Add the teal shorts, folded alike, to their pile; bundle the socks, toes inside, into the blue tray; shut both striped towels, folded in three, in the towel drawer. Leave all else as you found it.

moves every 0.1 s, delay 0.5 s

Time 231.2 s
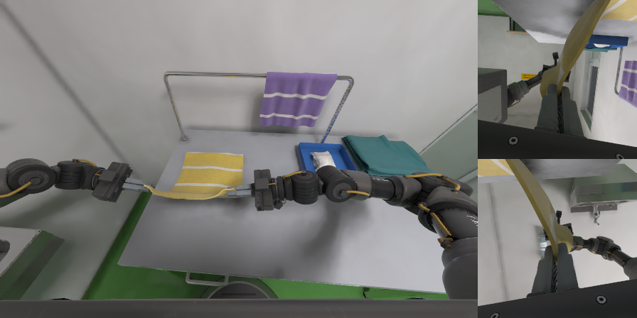C547 R491605309403523507496516401003e621589295 L430605314597523492511484598003e342565256 E500547

L500501500
L500500500
hold
hold
hold
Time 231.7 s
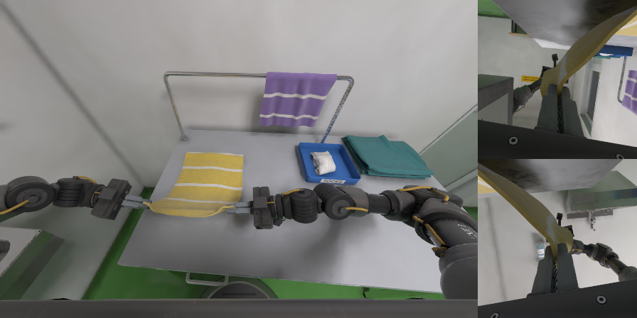C547 R490612302403524507496513401003e620594292 L430612307597524492511487598003e342565253 E500547

R501495506 L500495505
R501490512501500501500 L501489511501500499500
R502483519 L501483518502501499500e502498512
R502480522502500501500 L502480522502501499500
R503477525 L501477525502501499500
R502477525502500501500 L501476525502500499500
R502476525502499501500 L502476525502500499500
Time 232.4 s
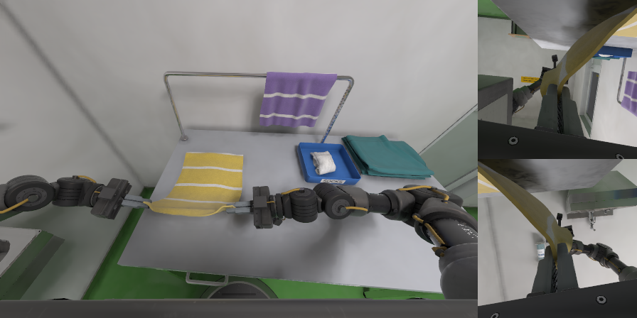C547 R490611304403524507496514401003e621593293 L430611309597524492511486598003e342565254 E500547

R502476525502499501500e500478511 L502476525502500499500
R503476525502499501500 L502476525502501498500
R502477525502500501500 L501476525502501498500
R502477525502501501500 L502476525502500499500
R502476525 L502476525501499499500
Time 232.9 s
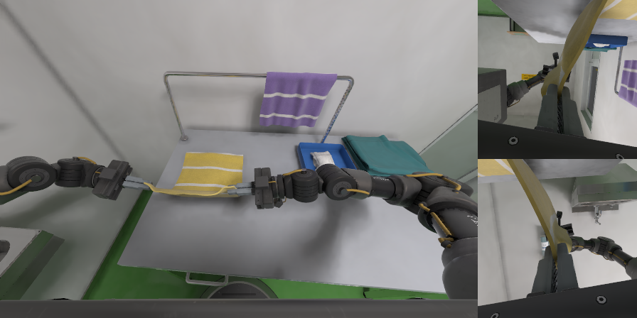C547 R491601314403522508496516401003e621586297 L431601319597523492512483598003e343565260 E500547

R502476525501502501500 L502476525501498499500
R502476525 L501476525500498499500
R502476526500502501500 L501476525500498499500
R503476526500502501500 L502476525500498499500
R502476525500502501500 L502476525500498499500
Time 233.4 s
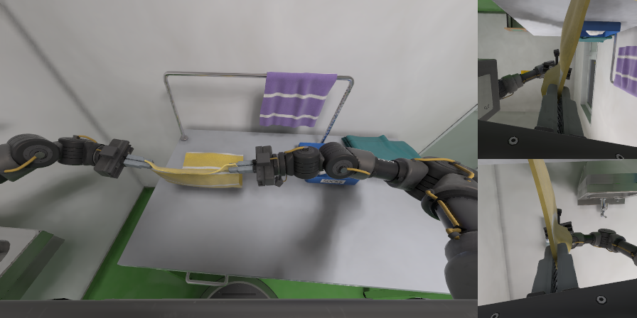C547 R492589328402520509495520402003e620576302 L432588332598520493511480597003e347565270 E500547

R502475524500502501500e496483507 L502475525501498499500
R502475524501502501500e496482507 L501475524500498499500
R502475524501503501500 L501476524500497499500
R502475524500503501500 L502475523500497499500
R502474524499504501500 L502474524500496499500
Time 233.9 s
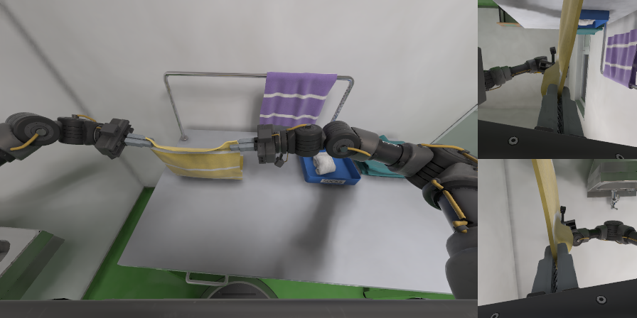C547 R493577340402518512492520402003e619569306 L433577345598518496508480598003e351563279 E500547

R502473524499504501500 L502473524499496499500
R502474524499505501500 L502473524499495499500
R502473524500505502500 L501473523499494499500
R502474523500506502500 L501474523499494499500
R502473522499506501500 L501473522499494499500
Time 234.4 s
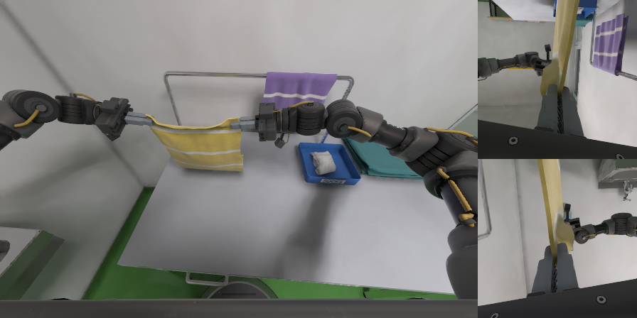C547 R494565352403517516487520403003e617561309 L434565356599517500503480598003e356558288 E500547

R502472521499506501500 L502472521499495499500
R502470520499505501500e494479505 L501471520499495499500
R502470519499504501500 L501470520499495499500
R502468519498504501500 L501468519499496499500
R502468517498504501500 L501467517498497499500
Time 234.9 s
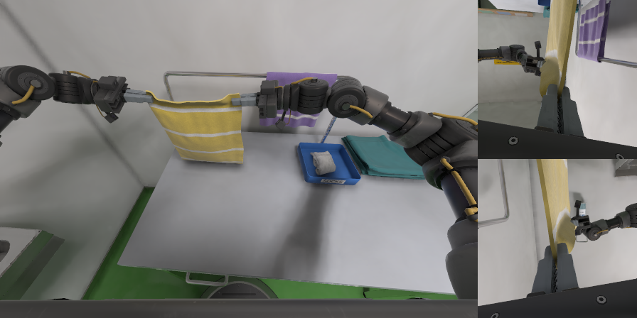C547 R495552364404515524479518404003e613555312 L435552368599515508495482598003e361553295 E500547

R501469512498503501500 L501469512498497500500
R501472505 L500472505498498500500
R500478495 L500479496
R500486489499500500500 L499486489
R500493490 L499493490500501500500
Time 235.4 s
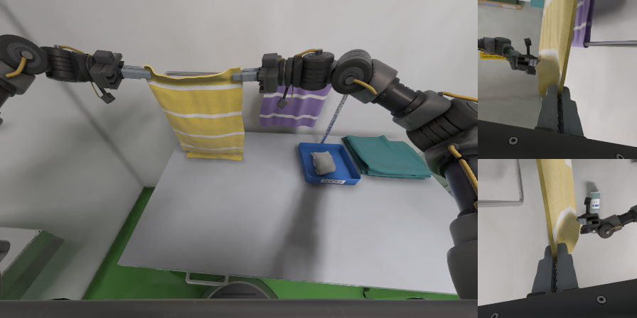C547 R496537373406514530472515405003e610546314 L435537377598514514488484598003e367543301 E500547

hold
hold
hold
L500499500
hold
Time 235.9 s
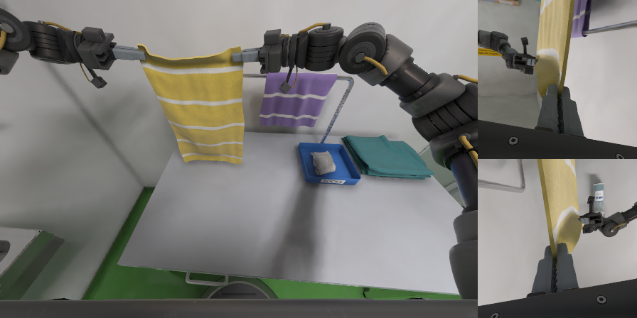C547 R496528372406514530471513405003e609541314 L435528376598514515487486598003e367538301 E500547

hold
R500499499 L499499499
hold
hold
hold
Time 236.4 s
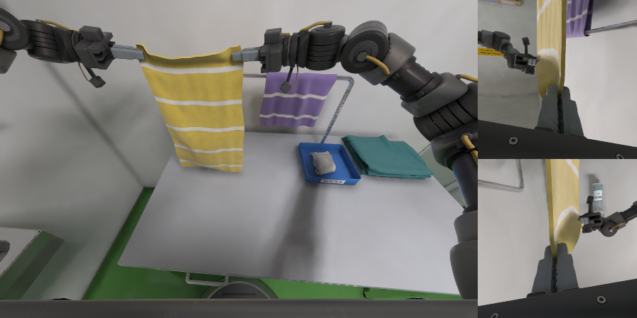C547 R496528372406514530471513405003e609540314 L435528376598514514488486598003e368538301 E500547

L500499500
hold
hold
hold
hold
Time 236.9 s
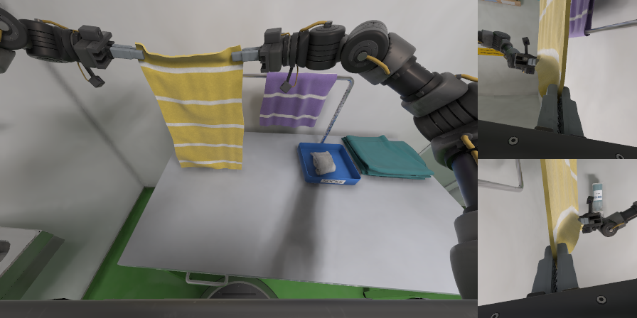C547 R496528371406514530471513405003e609540314 L435528376598514514488486598003e367538301 E500547

hold
hold
hold
hold
hold
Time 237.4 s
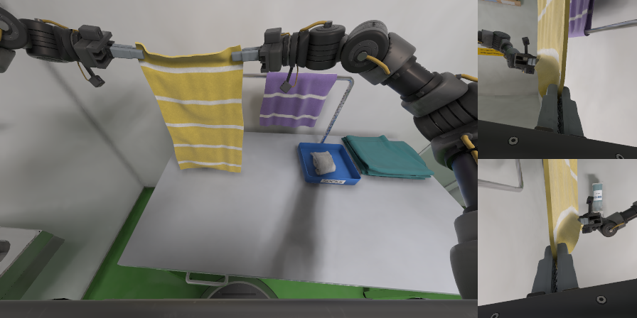C547 R496528371406514530471513405003e609540314 L435527376598514514488486598003e368538301 E500547

hold
hold
hold
hold
hold
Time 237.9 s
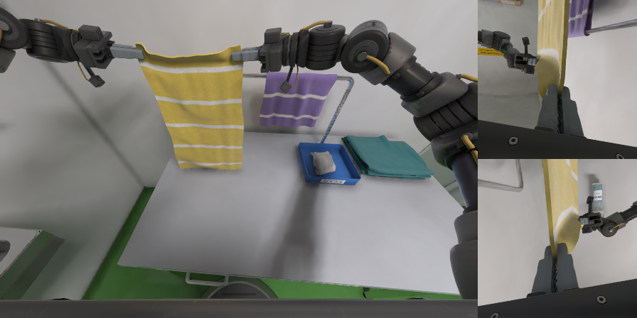C547 R496528371406514530471513405003e609540314 L435527376598514514488486598003e368538301 E500547

hold
hold
hold
hold
hold
